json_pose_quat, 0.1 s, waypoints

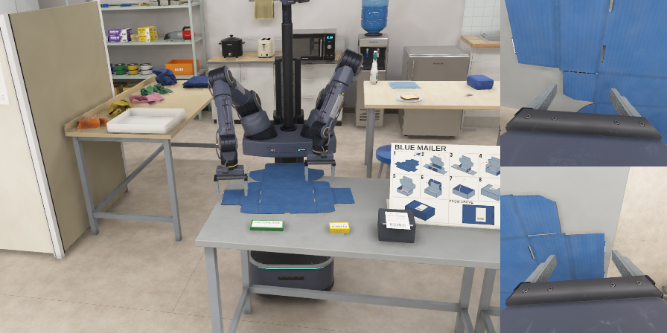R 552 -242 37, -1 1 -100, 1 -100 -1, 108. L 407 133 36, 0 -1 -100, 1 -100 1, 102. Base. Camera 2330 1 912, -92 -8 -39, -7 100 -5
{"right": {"position": [0.552, -0.242, 0.037], "rotation": [0.006, -1.000, -0.005, 0.003], "gripper": 0.108}, "left": {"position": [0.407, 0.133, 0.036], "rotation": [0.005, 1.000, 0.005, 0.001], "gripper": 0.102}, "base": [0.000, 0.000, 0.000]}

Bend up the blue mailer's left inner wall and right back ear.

{"right": {"position": [0.552, -0.243, 0.017], "rotation": [0.003, -1.000, -0.007, -0.006]}, "left": {"position": [0.408, 0.132, 0.017], "rotation": [0.004, 1.000, 0.006, 0.003]}, "base": [0.000, 0.000, 0.001]}
